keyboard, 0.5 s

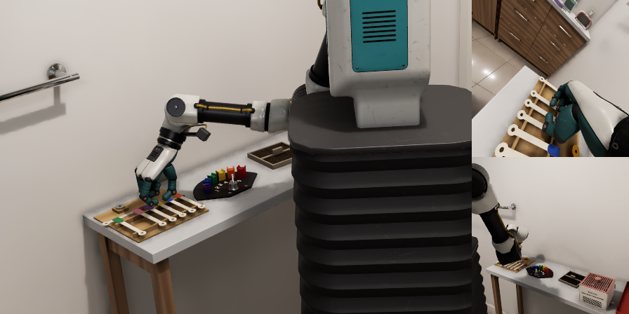R -250 796 1677, 0 100 0, -76 0 -65, 5, tips 17 32 107, 18 61 108, 6 43 74, -10 40 66, -22 39 60. Base. Camera 840, -3 38 92, 100 9 0

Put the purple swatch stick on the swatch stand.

> a1 f29 s2
